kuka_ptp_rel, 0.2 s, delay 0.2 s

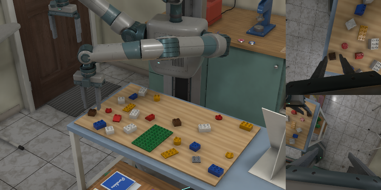R joints -5 126 31 105 -48 100 -149, 421 -432 270, 0 0 -100, 0 -100 0, 128. L joints 110 -14 -103 54 -64 87 -106, 630 -191 54, 0 0 -100, -15 99 0, 50. Torso joints 531. Base. Camera 1887 647 1009, -78 -36 -52, -41 91 -3

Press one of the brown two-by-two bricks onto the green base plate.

L: PTP_REL {A1 -0.53, A2 0.02, A3 -0.22, A4 0.29, A5 -0.37, A6 -0.51, A7 0.21}
